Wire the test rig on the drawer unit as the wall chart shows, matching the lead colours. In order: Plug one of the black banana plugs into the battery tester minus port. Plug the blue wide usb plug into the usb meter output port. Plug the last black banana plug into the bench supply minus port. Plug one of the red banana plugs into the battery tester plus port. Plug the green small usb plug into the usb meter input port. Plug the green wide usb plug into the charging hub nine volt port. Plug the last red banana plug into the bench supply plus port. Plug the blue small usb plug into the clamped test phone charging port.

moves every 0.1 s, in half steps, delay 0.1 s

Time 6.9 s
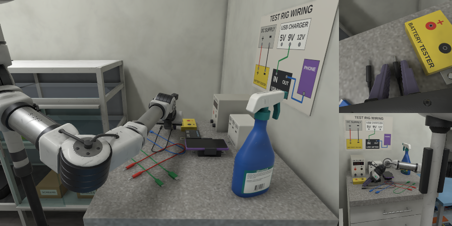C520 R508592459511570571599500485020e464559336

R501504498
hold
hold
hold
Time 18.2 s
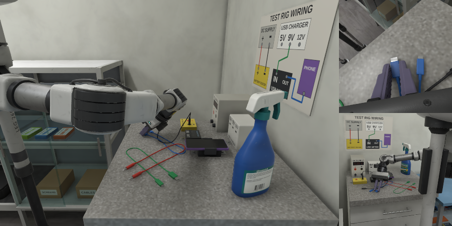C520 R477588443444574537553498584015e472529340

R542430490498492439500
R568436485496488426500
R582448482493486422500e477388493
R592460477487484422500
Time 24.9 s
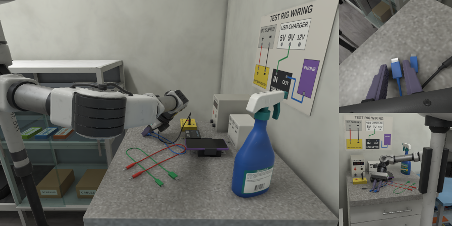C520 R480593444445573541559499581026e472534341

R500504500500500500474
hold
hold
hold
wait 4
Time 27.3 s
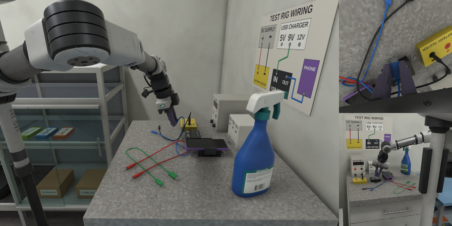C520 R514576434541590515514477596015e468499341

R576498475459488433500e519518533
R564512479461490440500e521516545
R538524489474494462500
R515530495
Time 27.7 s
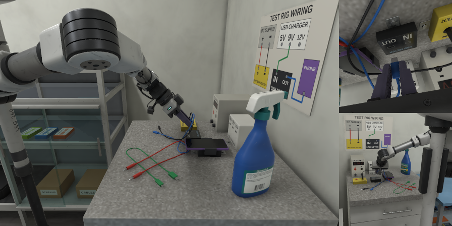C520 R527578431572569500501499600015e471502348

R501524496
hold
hold
hold
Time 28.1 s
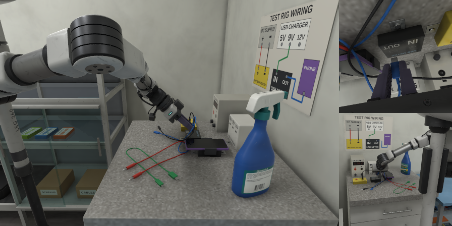C520 R527581430573569499501500600015e472504349

R500500500
R500504500
R499514502
R499518502
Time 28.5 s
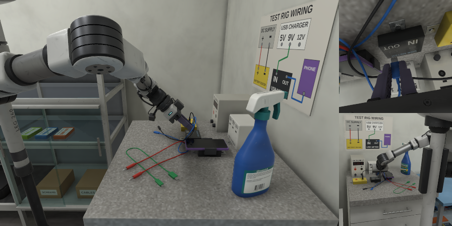C520 R527582430572569499502500600015e472505349

R499514502
R500510500
R500510500
R500510500
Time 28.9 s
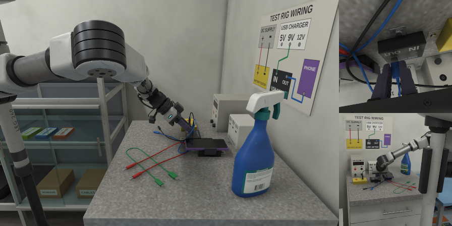C520 R527584430573569499502500600015e473506349

R497512501
R497512501
hold
hold
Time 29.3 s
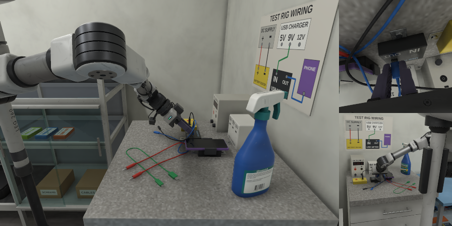C520 R527585430573568499502500600015e473507350

R500516500
R502522501
R504524501
R504528501
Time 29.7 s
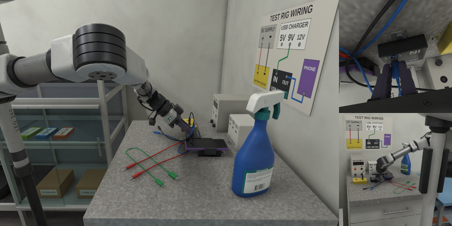C520 R527586430573568499502500600015e473508350

hold
hold
hold
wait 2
R500508500
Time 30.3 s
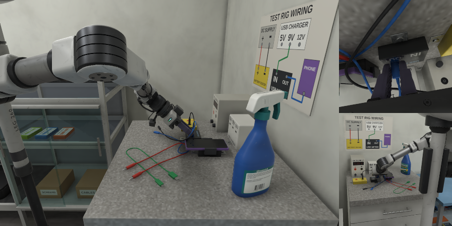C520 R527586430574568499502500600015e473508350

R500496500
R498494499
hold
hold
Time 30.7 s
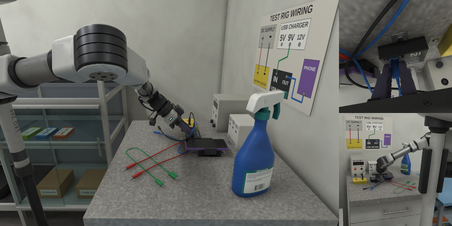C520 R527586430572569499501499600015e473507350

hold
R497494501501500498510
hold
hold
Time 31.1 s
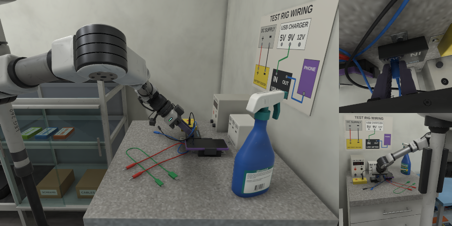C520 R527586430572569500501499600019e473507350

hold
hold
hold
hold
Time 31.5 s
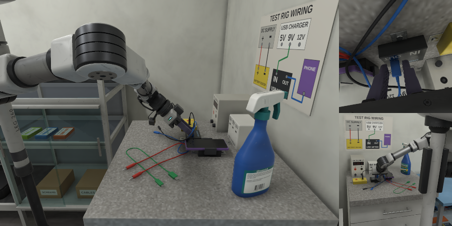C520 R527586430573569500501499600025e473507350

hold
R485480501
R470460501503500503500
R459438506520504510500
R458428510537510521500
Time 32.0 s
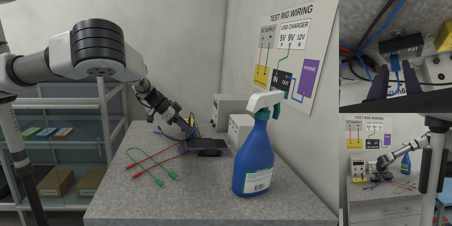C520 R523580431572570501501497600025e471503346

R463420514551516530500
R469416518557520537495e471508431
R474414522558522544500
R475414527555524547500
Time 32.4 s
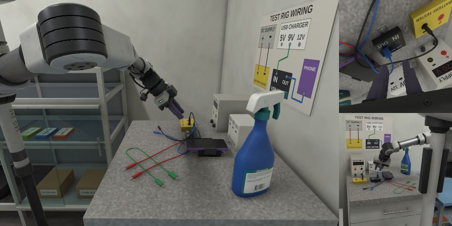C520 R515564434557580520517465592025e465503333

R467418537552524550500
R459434546548524553500
R451480554545524556500
R449530555540526558500
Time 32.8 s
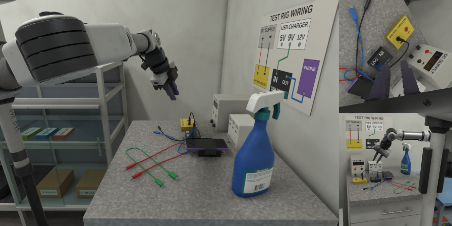C520 R508548441532585542547447570020e465509330

R454568547537524561500
R464584533531524563500
R470590523529522565500
R473590520524520567500
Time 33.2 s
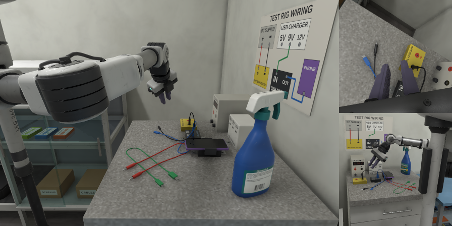C520 R499562450504580559579461548020e467529330

R476586517519518567500
R480580514513516561500
R486562508508510541500
R492542503503504520500
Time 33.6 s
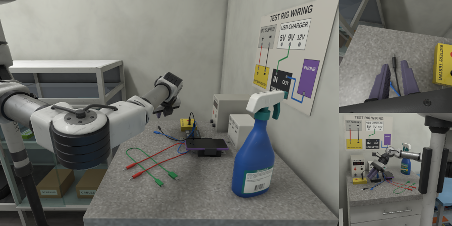C520 R495579453478568570594496534020e466548332

R497520501
hold
hold
hold
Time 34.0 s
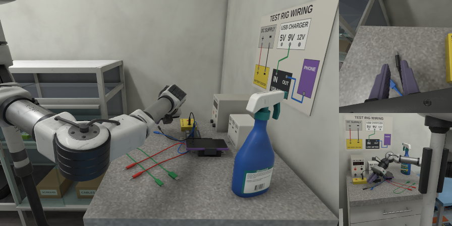C520 R495582453475566571594500533020e465550332

R494516521500504500500
R488532543500506500500
R488540543500506500500
R494536528501506498500
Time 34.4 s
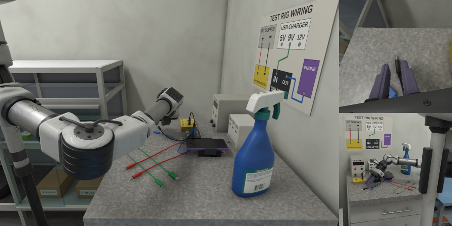C520 R493588459477566571595500530020e467552336

R495532513
R497524507
R499514502
R500506500
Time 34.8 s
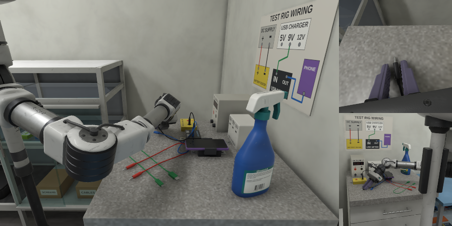C520 R493592461479566572596499529020e466554337

hold
R500504500500500500480
hold
hold
hold
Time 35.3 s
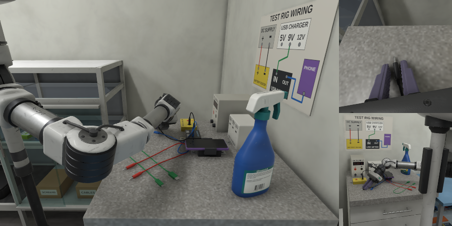C520 R492592461479566572596499529010e466554337

hold
hold
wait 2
R502478501
R504452495498502499500
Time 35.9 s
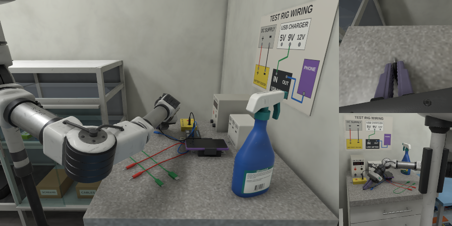C520 R493591461479566572596499529009e466553337

R507428475496514499500
R510422450494528498500
R512426430494536498500
R514432418494536498500
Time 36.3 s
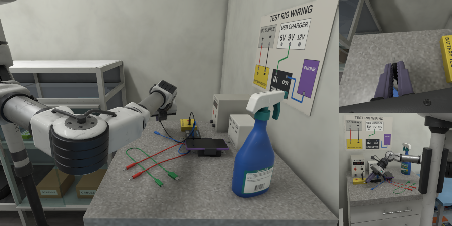C520 R494576452492569572599499513009e464541327

R516438412496538499500
R521442412498538499500
R530452411498538499500e445462436
R544462412500538500500
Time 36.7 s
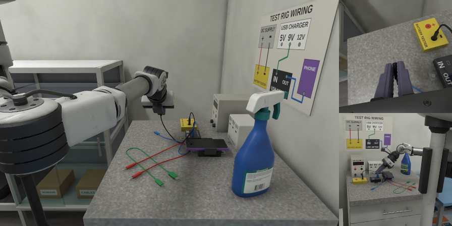C520 R499565434511570570599498486009e453531311

R558474415500540500500
R569486419500540500500
R579494427502540501500
R587500435502540501500
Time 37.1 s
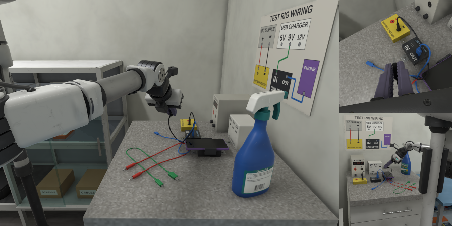C520 R512561418530570565591499459009e445527304

R595502448501540503500
R600500463501538503500
R604500486499538502500
R603502505500540500500
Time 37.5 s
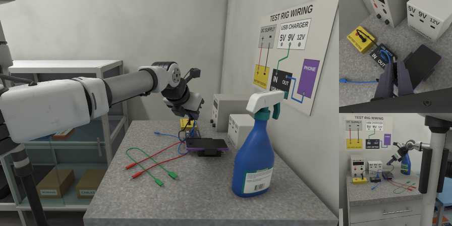C520 R532561410545570556577501436009e449523307

R598500529500540500500
R587500548500540500500
R567500571500540500500
R544500585500540500500
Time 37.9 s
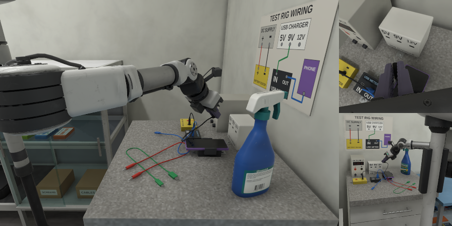C520 R550561419558570542556503417009e462519322

R521506596501540498500
R502512597499540497500
R483524594499540497500
R468532590500540496500
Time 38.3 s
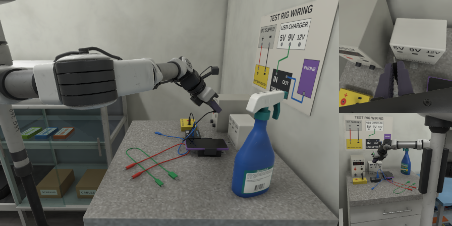C520 R551564438567570524531503405009e472518342

R458540582498540495500
R454544575498538493500
R474544563498532493500
R496542550498526493500
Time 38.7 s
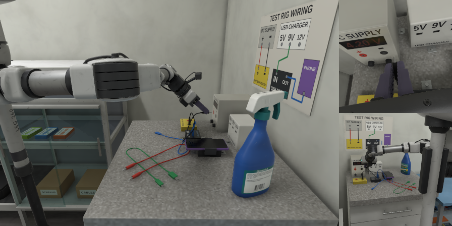C520 R544572453574567505506501400009e478523363

R519528529499516497500e506512562
R526516510
R520504499
R507502498
